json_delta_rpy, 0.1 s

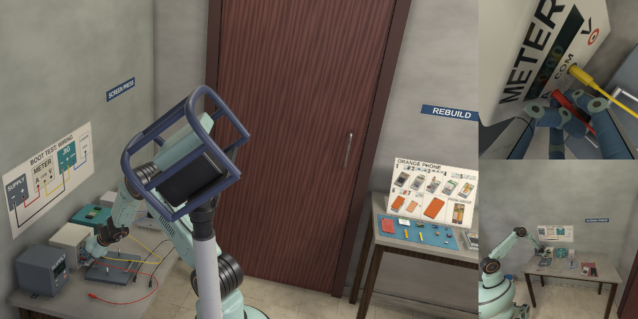R 582 -253 843, 64 0 -77, -77 -1 -64, 16, tips 0 25 107, 9 12 149, -8 1 145. Base. Camera -250 989 2006, 17 -89 -43, -97 -22 8

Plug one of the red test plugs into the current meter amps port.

{"arm": {"position": {"x": -2.2, "y": 0.0, "z": 0.0}, "grip": 0.00, "middle": {"middle_x": 2.2, "middle_y": 1.9, "middle_z": -1.0}}}
